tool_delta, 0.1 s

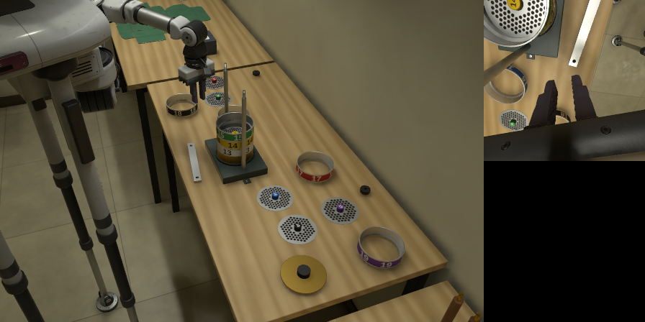R -141 805 1275, 0 100 0, -75 0 -66, 20. Base. Camera 1034, 0 65 76, 100 0 0

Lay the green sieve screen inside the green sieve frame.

R451484516500500481516 B500500500
